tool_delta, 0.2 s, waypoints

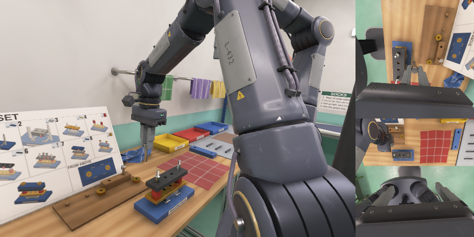R 136 -79 586, 0 100 0, 53 0 85, 110. L -81 210 562, 0 100 0, -79 0 61, 17. Base. Camera 406, 2 20 98, 100 -9 0

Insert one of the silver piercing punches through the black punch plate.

R500500500500500500500 L485462500500500500484 B500500500
